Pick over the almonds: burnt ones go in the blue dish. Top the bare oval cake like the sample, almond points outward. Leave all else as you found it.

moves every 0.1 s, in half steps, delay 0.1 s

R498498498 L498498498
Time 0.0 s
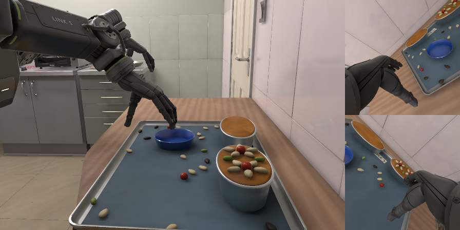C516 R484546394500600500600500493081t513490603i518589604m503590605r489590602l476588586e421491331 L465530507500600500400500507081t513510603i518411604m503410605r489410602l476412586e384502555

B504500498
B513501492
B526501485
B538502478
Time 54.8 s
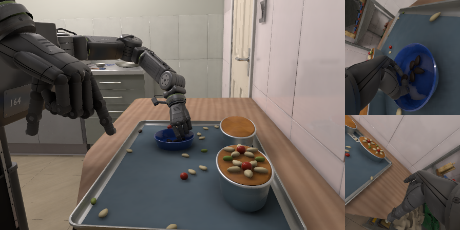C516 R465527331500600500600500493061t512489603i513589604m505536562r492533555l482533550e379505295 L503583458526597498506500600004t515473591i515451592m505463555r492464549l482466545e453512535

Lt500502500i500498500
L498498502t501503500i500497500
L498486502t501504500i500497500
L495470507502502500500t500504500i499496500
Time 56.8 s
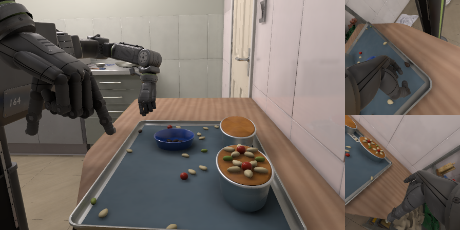C516 R465527331500600500600500493061t512489603i513589604m505536562r492533555l482533550e380505295 L471571502509594532522466591010t514476591i515445592m505463562r492466555l482467550e416512551

hold
hold
hold
hold
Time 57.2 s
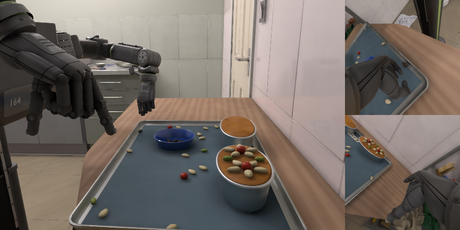C516 R465527331500600500600500493061t512489603i513589604m505536562r492533555l482533550e379504295 L471571503509594533523466591010t514476591i515445592m505463562r492466555l482467550e416512551

Lt511495502i499493503m500500505r500500501
Lt530481499i500473508m499491527r499500514l500501505
Lt539466490i502452501m498456543r497477541l497493525
Lt531454478i506446488m498418525r494434539l489462537
Lt508453471i507462483m500417497r494417515l481437520
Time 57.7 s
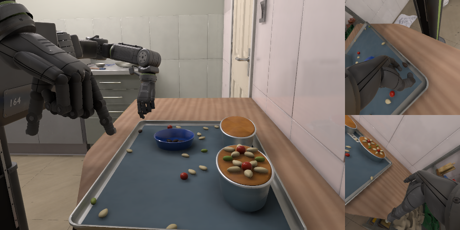C516 R465527331500600500600500493061t512489603i513589604m505536562r492533555l482533550e379504295 L471571503509594533523466591012t541461592i514419600m504455590r491466572l483468558e416512551

Lt493466478i506482487r496435490l484441501
Lt494483486i503497497m501488492l494469491
Lt494495497i502504504m500506505l500489493
Lt495505507i502509508m500546518r501518511l502503502
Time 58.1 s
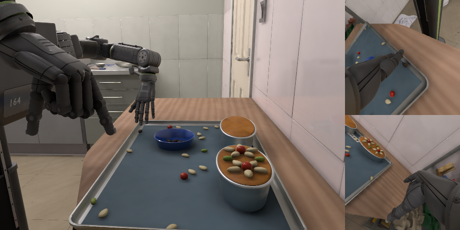C516 R465527331500600500600500493061t512489603i513589604m505536562r492533555l482533550e379504295 L471571503509594533523466591023t551415562i522382584m504376590r485383587l465404579e416512551

Lt489512514i502518514m500581495r504564510l507535510
Lt483517515i502520513m501579462r506584478l514563492
Lt484514510m502546448r505563454l514557468
Lt487507503i500509505m501512464r503525453l513530459
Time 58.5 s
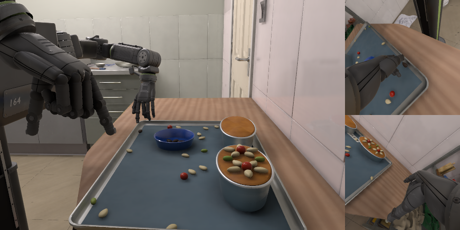C516 R465527331500600500600500493061t512489603i513589604m505536562r492533555l482533550e379504295 L471571503509594533523466591000t537427577i524401599m505463578r490459586l471454582e416512551

Lt494503501i500504502l505505473
Lt498503501m500500496r500500492l501500492
Ll500500497
L498502500t500502501
